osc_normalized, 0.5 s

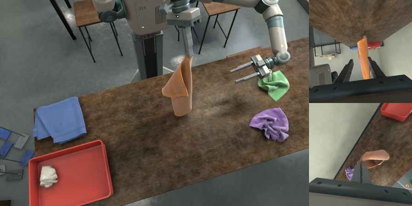R 564 36 591, 53 9 -84, -75 -42 -51, 3. L 552 359 244, 0 -97 -26, 100 0 0, 56. Base. Camera 1010 -206 1238, -40 8 -91, 27 96 -4

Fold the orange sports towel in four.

[0.000, 0.000, 0.000, 0.000, 0.000, 0.000, 1.00, 0.000, 0.000, 0.000, 0.000, 0.000, 0.000, 0.12, 0.000, 0.000, 0.000]
